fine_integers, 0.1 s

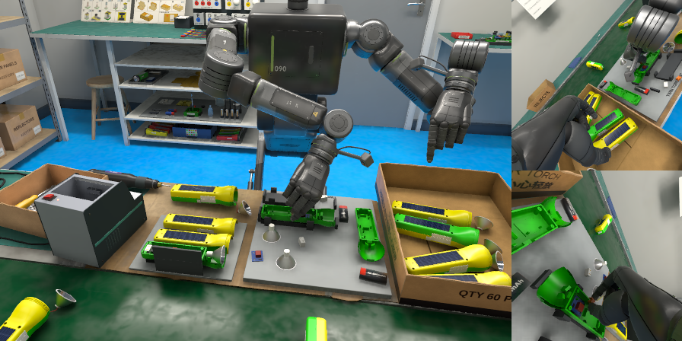R 537 24 801, -2 -44 -90, 100 -9 2, 0, tips 15 36 124, 16 56 126, 6 44 71, -10 40 63, -22 39 57. L 438 333 935, 0 0 -100, -91 42 0, 39, tips 15 -10 124, 15 -83 125, 6 -44 74, -10 -40 66, -22 -39 60. Camera 1252 2 1322, -86 -9 -50, -10 99 1
53666,2386,80123,20595,18721,-4632,0,1507,3581,12414,1595,5636,12570,645,4380,7107,-1007,4021,6309,-2156,3932,5709,43840,33308,93458,-16945,26422,-63,3874,1481,-987,12447,1482,-8343,12532,626,-4379,7391,-993,-4023,6617,-2158,-3870,5952

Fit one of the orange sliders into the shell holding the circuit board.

53647,2473,79670,20222,18367,-5105,0,1532,3824,12360,1648,5388,12494,641,4371,7137,-1019,4063,6338,-2129,3933,5706,43858,33303,93489,-16940,26424,-60,3855,1481,-1016,12446,1487,-8343,12531,628,-4380,7402,-996,-4031,6628,-2134,-3862,5947
